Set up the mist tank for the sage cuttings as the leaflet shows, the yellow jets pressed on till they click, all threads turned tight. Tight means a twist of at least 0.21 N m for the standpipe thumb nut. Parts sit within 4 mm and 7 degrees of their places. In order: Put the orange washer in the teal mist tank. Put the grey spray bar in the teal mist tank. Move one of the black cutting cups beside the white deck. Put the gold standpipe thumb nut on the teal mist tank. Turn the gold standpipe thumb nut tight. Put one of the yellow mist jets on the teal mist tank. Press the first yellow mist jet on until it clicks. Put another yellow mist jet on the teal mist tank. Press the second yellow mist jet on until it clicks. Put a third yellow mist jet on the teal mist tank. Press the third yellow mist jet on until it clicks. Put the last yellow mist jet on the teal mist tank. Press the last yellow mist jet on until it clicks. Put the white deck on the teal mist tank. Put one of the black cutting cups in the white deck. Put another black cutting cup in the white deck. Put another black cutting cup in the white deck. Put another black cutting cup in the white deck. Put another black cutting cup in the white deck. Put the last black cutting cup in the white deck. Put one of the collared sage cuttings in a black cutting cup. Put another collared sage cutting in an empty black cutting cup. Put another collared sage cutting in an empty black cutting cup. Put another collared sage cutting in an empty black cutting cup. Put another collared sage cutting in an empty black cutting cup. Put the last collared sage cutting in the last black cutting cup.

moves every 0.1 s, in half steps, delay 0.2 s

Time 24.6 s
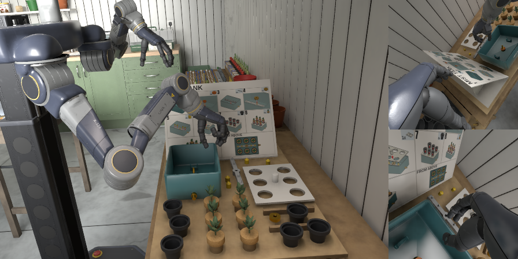C522 R512605488501600493594501533029t515524625i524567626m507568625r490540566l479539560e452587419 L460548558500600500409500541096t515512623i521394624m504394625r487393622l472396602e407537630

R530504517497516497500t500502500i500499500m500499500r499500500l500501500
R529506515497516497500t500506499i500498500m500497500r500500499l500500499
R526510513496516499500t501509498i499496499m500495499r500500497l500500497
R523510513496516499500t500498500i500502500m500501500r500500501l500500501
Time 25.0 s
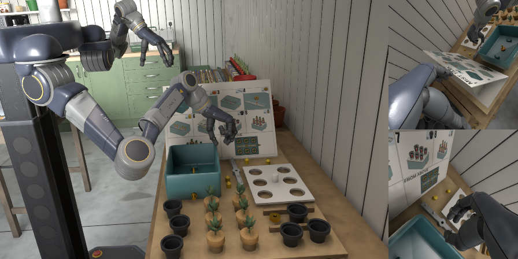C522 R519606492501600490598501521021t515529624i524564625m506565625r490540565l479540559e458584425 L460548558500600500409500541096t515512623i521394624m504394625r487393622l472396602e407537630

R521512512497516497500
R518516509497514497500t499493502m500504501r500500502l500500502
R517524508497510497500
R517532508
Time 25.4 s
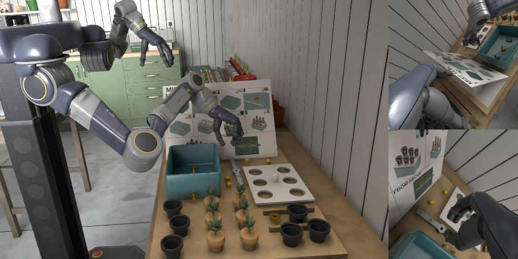C522 R524609494501599487600501509022t515529624i524565625m507565625r490540566l478539560e463582431 L461548558500600500409500541096t515512623i521394624m504394625r487393622l472396602e407537630

R515540507l501500500
R510544503e496506505
R506538502
R500526500
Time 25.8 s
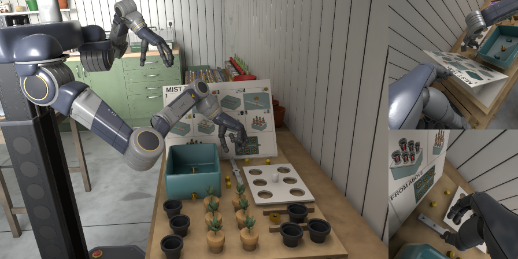C522 R528617496501599486600500506025t515527625i524566625m507566625r490540566l479539560e463583435 L460548558500600500409500541096t515512623i521394624m504394625r487393622l472396602e407537630

R497514500
R498506499
hold
hold
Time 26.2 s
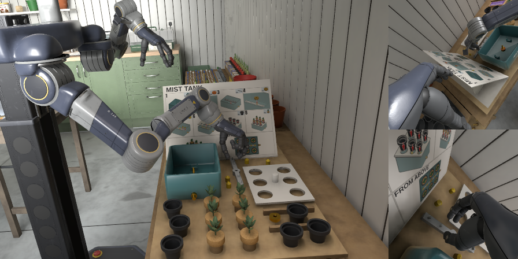C522 R529622497501599486600500506025t515527625i524566625m507566625r490540566l479539560e462584435 L460548558500600500409500541096t515512623i521394624m504394625r487393622l472396602e407537630

hold
R498496499
R500496500
hold
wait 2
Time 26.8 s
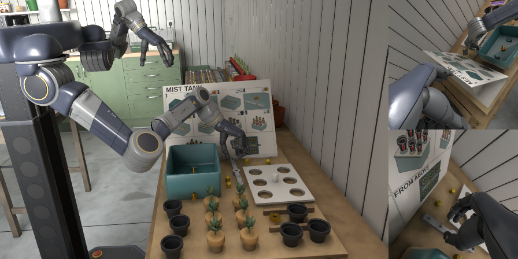C522 R529622497501599486600500506025t515527625i524566625m507566625r490540566l479539560e462584435 L460548558500600500409500541096t515512623i521394624m504394625r487393622l472396602e407537630

R498514499502502501500
R498530499
R498540499
R498540499t500505500i500497500m500496500
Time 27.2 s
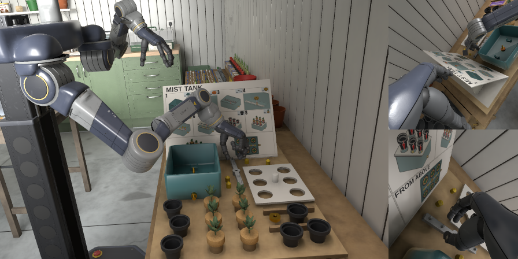C522 R529624497500599487600500505025t515527625i524566625m507566625r490540566l479539560e462585436 L460548558500600500409500541096t515512623i521394624m504394625r487393622l472396602e407537630

R498530499t500506500i500496500m500495500
R498516499t500506500m500495500
Rt500505500i500496500m500495500
Rt500505500i500496500m500495500
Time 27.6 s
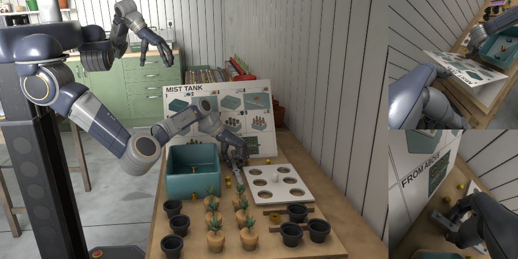C522 R529631497500599486600501505017t515531625i524563625m507562625r490540566l479539560e460587437 L461548558500600500409500541096t515512623i521394624m504394625r487393622l472396602e407537630

Rt500500499m500500499
Rt501507498i499499500m500497499
Rt502517495i499495498m499493497r500500498l500500498
Rt503526490i498490496m499488495r500500497
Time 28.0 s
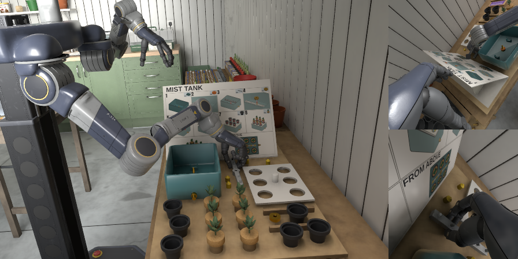C522 R529632497500599486600500505014t515532625i524561625m507561625r490540566l479539560e459588437 L460548558500600500409500541096t515512623i521394624m504394625r487393622l472396602e407537630

R498498496t503526490i498488496m499487494r500500497l501500497
R498478496m499486494r500500497
R497454497r500500497l501500498e515484494
R490426497r500500497l500500498e519476489
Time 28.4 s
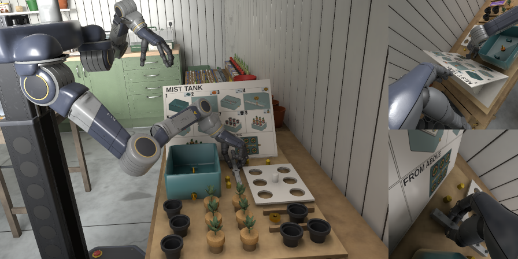C522 R529631497500599486600501505011t515535624i523561625m506560626r490540563l479539557e459588437 L461548558500600500409500541096t515512623i521394624m504394625r487393622l472396602e407537630

R478408492r500500497l500500498e517474488
R458406489500502500500e510480488
R439418487i498488495r500501497l500501498e504490485
R424434483500504500500e497498485
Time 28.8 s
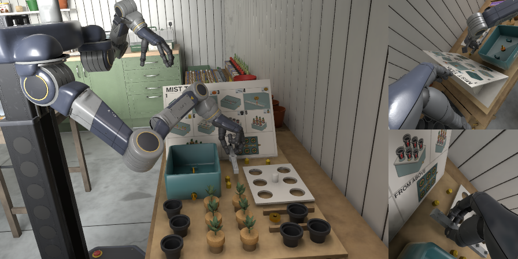C522 R526615496501599487600500505011t515535624i523561625m506560626r490540560l479540554e462584434 L461548558500600500409500541096t515512623i521394624m504394625r487393622l472396602e407537630

R413448481e491506485
R407456479499504502500t502525490r499501499l500501498e490508490
R408468480499504502500e488512493
R423508484e476524488
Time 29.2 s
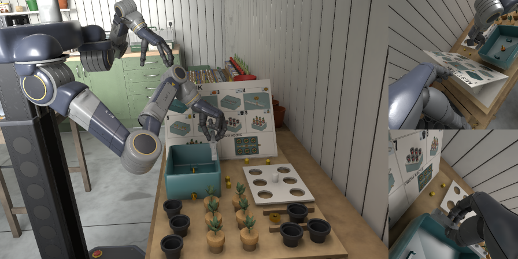C522 R511602494501599487600500503011t515535624i523560625m506560626r490541557l479540553e462583431 L460548558500600500409500541096t515512623i521394624m504394625r487393622l472396602e407537630

R443550488499502502500i499488496r500501499e460538483
R468576492e453542482
R487580497e456536485
R497558500e469522491
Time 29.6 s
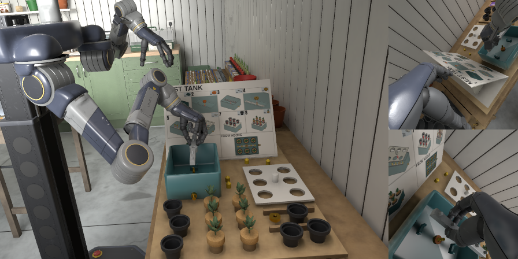C522 R494606490500599487600500501011t515535624i523560625m506560626r490542556l478541551e456589428 L460548558500600500409500541096t515512623i521394624m504394625r487393622l472396602e407537630

R498528499e485510496
R498510499
hold
hold
